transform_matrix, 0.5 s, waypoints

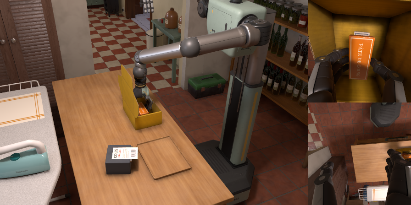R 381 -520 471, 0 0 -100, 0 100 0, 126, tips 0 -75 145, 23 74 147, 0 74 147, -23 74 147. L 606 8 58, -1 0 -100, 100 0 -1, 47, tips 0 33 145, 23 -32 147, 0 -32 147, -23 -32 147. Base. Camera 1057 1325 998, -31 -78 -54, -93 37 0
right matrix: -1.000 0.000 -0.002 0.381 0.000 1.000 0.002 -0.520 0.002 0.002 -1.000 0.471; gripper: 0.126; thumb: 0.000 -0.075 0.145; index: 0.023 0.074 0.147; middle: 0.000 0.074 0.147; ring: -0.023 0.074 0.147
left matrix: -0.001 1.000 -0.008 0.606 1.000 0.001 -0.002 0.008 -0.002 -0.008 -1.000 0.058; gripper: 0.047; thumb: 0.000 0.033 0.145; index: 0.023 -0.032 0.147; middle: 0.000 -0.032 0.147; ring: -0.023 -0.032 0.147
base: 0.000 0.000 0.000

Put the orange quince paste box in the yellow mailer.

right matrix: -1.000 0.000 -0.001 0.381 0.000 1.000 0.001 -0.521 0.001 0.001 -1.000 0.471; gripper: 0.102; thumb: 0.000 -0.060 0.145; index: 0.023 0.057 0.146; middle: 0.000 0.057 0.146; ring: -0.023 0.057 0.146
left matrix: -0.001 1.000 -0.008 0.605 1.000 0.001 -0.001 0.009 -0.001 -0.008 -1.000 0.067; gripper: 0.051; thumb: 0.000 0.036 0.145; index: 0.023 -0.034 0.147; middle: 0.000 -0.034 0.147; ring: -0.023 -0.034 0.147
